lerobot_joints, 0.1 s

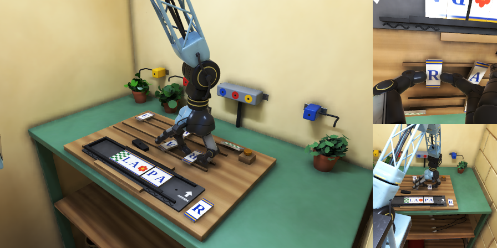R joints 18 42 7 112 -1 28 -118, 649 -111 854, -2 8 -100, -28 96 8, 28, tips 0 -30 158, 30 125 157, 0 21 161, -30 124 158. Torso joints 541. Camera 231 -704 1330, 49 75 -45, 84 -55 1
{"j1.pos": 17.9, "j2.pos": 42.1, "j3.pos": 6.7, "j4.pos": 111.7, "j5.pos": -1.1, "j6.pos": 28.4, "j7.pos": -118.2, "grip.pos": 18, "thumb_x.pos": 0.0, "thumb_y.pos": -30.1, "thumb_z.pos": 158.2, "index_x.pos": 30.3, "index_y.pos": 124.5, "index_z.pos": 156.8, "middle_x.pos": 0.0, "middle_y.pos": 21.2, "middle_z.pos": 160.5, "ring_x.pos": -30.3, "ring_y.pos": 124.1, "ring_z.pos": 157.6, "t1.pos": 541.2}

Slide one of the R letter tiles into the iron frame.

{"j1.pos": 17.9, "j2.pos": 42.2, "j3.pos": 6.7, "j4.pos": 111.7, "j5.pos": -1.1, "j6.pos": 28.4, "j7.pos": -118.2, "grip.pos": 8, "thumb_x.pos": 0.0, "thumb_y.pos": -25.0, "thumb_z.pos": 156.7, "index_x.pos": 30.3, "index_y.pos": 118.1, "index_z.pos": 162.3, "middle_x.pos": 0.0, "middle_y.pos": 18.4, "middle_z.pos": 158.5, "ring_x.pos": -30.3, "ring_y.pos": 119.3, "ring_z.pos": 161.3, "t1.pos": 541.2}
